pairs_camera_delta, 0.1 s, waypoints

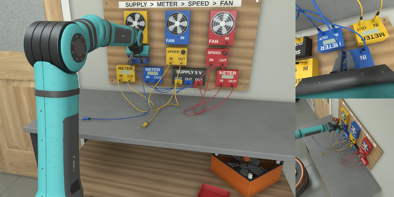R -31 -205 1286, 17 33 93, -98 -7 21, 12. Camera 499, -2 -93 -37

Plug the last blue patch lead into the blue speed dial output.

position x=+4 y=-5 z=+13 rotation rx=-0.1 ry=-0.3 rz=-0.4 grip=-11
